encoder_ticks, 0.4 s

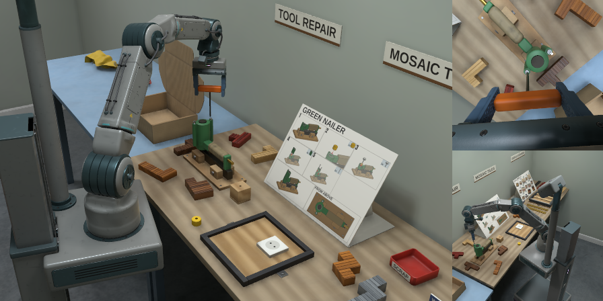R joints -56 37 -15 69 9 76 158, 464 444 268, 0 -1 -100, -90 43 0, 83. Torso joints 560. Base. Camera -5 -1241 980, 26 84 -48, 95 -30 0
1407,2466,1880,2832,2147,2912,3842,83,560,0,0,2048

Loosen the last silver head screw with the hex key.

1407,2470,1880,2846,2149,2894,3843,73,560,0,0,2048
